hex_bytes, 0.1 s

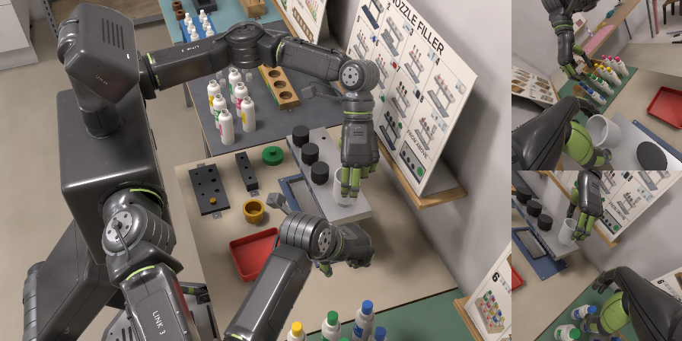R 115 894 571, -1 100 0, 81 1 59, 45, tips 15 17 124, 24 77 125, 7 77 125, -10 40 65, -21 39 59. L 152 898 786, -1 100 1, 4 -1 100, 63, tips 15 -8 124, 24 -86 125, 6 -85 125, -10 -40 61, -22 -39 55. Base. Camera 1151, -4 74 67, 100 5 0

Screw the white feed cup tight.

8008008008008008008778008008008008008008008008008008008008008008008078017FD8018005D45908008008008008008008008008008008008008017FF815800800800
